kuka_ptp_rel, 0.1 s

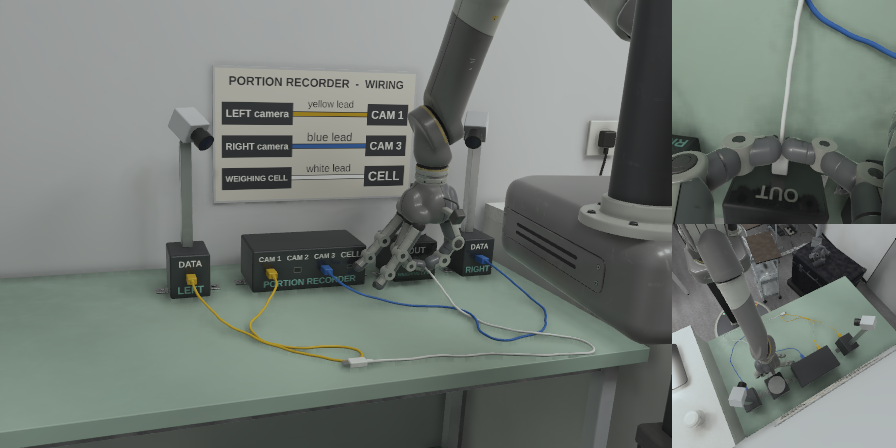R joints -12 50 -2 99 -11 29 -96, 641 87 839, 11 -3 -99, -20 98 -6, 0, tips 0 -14 158, 30 108 170, 0 8 160, -30 123 158. Torso joints 828. Camera -496 476 1225, 95 -18 -25, -17 -98 4

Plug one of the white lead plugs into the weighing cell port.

PTP_REL {A1 0.00, A2 -0.15, A3 0.00, A4 0.23, A5 0.01, A6 -0.10, A7 0.04}
GRIP(0.4)
